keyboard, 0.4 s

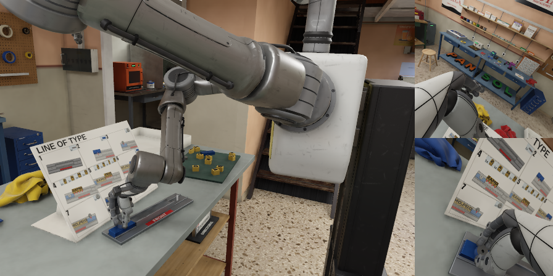R -237 500 796, 0 100 0, -73 1 69, 16, tips 16 34 134, 26 65 135, 7 69 136, -11 45 61. L -271 -46 822, -18 57 80, 95 -11 29, 104, tips 9 10 133, 25 -112 135, 6 -113 135, -11 -113 131. Base. Camera 542, 1 27 96, 100 -4 0

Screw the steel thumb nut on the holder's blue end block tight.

R> z2 thumb -3 -33 14 index 3 13 4 middle 1 20 9
